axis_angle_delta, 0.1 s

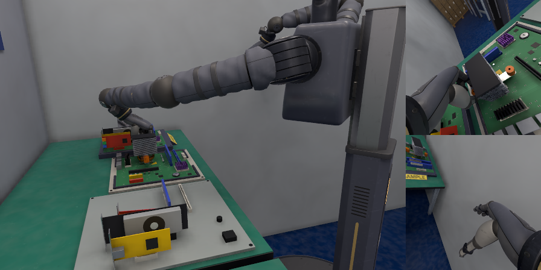R 460 -353 293, 0 0 -100, 100 0 0, 96, tips 15 -12 123, 21 106 124, 4 106 125, -13 107 122, -28 104 102. L 603 247 41, 1 0 -100, 62 79 0, 3, tips 12 -33 124, 19 -58 126, 7 -45 69, -10 -41 62, -22 -41 56. Base. Camera -202 921 388, 59 -76 -29, -80 -60 -3

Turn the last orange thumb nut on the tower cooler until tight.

right position: 0.0 0.0 0.0
left position: 0.1 0.0 0.0; rotation: 0.44 -0.85 -0.30 0.1; gripper: 0.0; thumb: 0.2 -2.1 -0.6; index: 0.1 1.9 -0.8; middle: 0.0 0.0 0.0; ring: 0.0 0.0 -0.1; little: 0.0 0.0 0.0
base: 0.0 0.0 0.0
